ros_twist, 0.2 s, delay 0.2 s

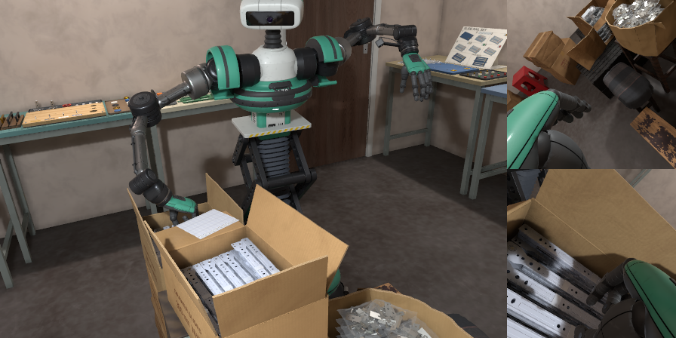R 384 -442 802, 2 2 -100, -8 100 2, 15, tips 15 26 125, 15 68 126, 6 44 74, -10 40 66, -21 39 59. L 321 398 1109, -1 0 -100, -98 17 1, 96, tips 15 12 123, 21 -106 124, 4 -106 125, -13 -107 122, -28 -104 102. Base. Camera 1527 -572 1483, -88 27 -40, 32 95 -5

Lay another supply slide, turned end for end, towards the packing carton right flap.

right_twist: {linear: {x: 0.000, y: 0.000, z: 0.000}, angular: {x: 0.00, y: 0.00, z: 0.00}}
right_gripper: {position: 0.015}
right_thumb: {thumb_x: 0.000, thumb_y: 0.000, thumb_z: 0.000}
right_index: {index_x: 0.000, index_y: 0.000, index_z: 0.000}
right_middle: {middle_x: 0.000, middle_y: 0.000, middle_z: 0.000}
right_ring: {ring_x: 0.000, ring_y: 0.000, ring_z: 0.000}
right_little: {little_x: 0.000, little_y: 0.000, little_z: 0.000}
left_twist: {linear: {x: 0.000, y: 0.000, z: 0.000}, angular: {x: 0.00, y: 0.00, z: 0.00}}
left_gripper: {position: 0.096}
left_thumb: {thumb_x: 0.000, thumb_y: 0.000, thumb_z: 0.000}
left_index: {index_x: 0.000, index_y: 0.000, index_z: 0.000}
left_middle: {middle_x: 0.000, middle_y: 0.000, middle_z: 0.000}
left_ring: {ring_x: 0.000, ring_y: 0.000, ring_z: 0.000}
left_little: {little_x: 0.000, little_y: 0.000, little_z: 0.000}
cmd_vel: {linear: {x: 0.000, y: 0.000}, angular: {z: 0.00}}
